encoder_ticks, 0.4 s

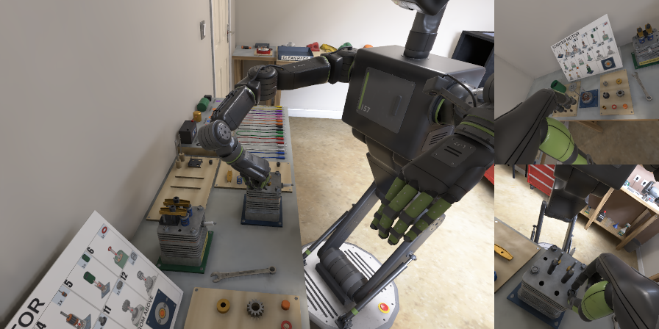R joints 86 7 -98 50 124 -103 -107, 467 -52 130, -8 -16 -98, -90 43 0, 2, tips 14 35 123, 16 59 125, 6 44 71, -10 40 63, -21 39 57. L joints 54 71 -16 124 76 -102 38, 405 345 339, 0 0 -100, -100 0 0, 96, tips 15 12 123, 21 -106 124, 4 -106 125, -13 -107 122, -28 -104 102. Torso joints 445. Base. Camera 780 530 652, -36 -74 -56, -90 43 2
3021,2130,935,2619,3455,882,831,2,14,35,123,16,59,125,6,44,71,-10,40,63,-21,39,57,2665,2852,1871,3453,2910,885,2475,96,15,12,123,21,-106,124,4,-106,125,-13,-107,122,-28,-104,102,445,0,0,2048

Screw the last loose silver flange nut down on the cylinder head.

3019,2351,949,2890,3491,1240,1298,0,16,46,120,18,47,121,6,44,66,-10,41,58,-21,40,53,2656,2856,1875,3456,2911,892,2475,96,15,12,123,21,-106,124,4,-106,125,-13,-107,122,-28,-104,102,447,0,0,2048
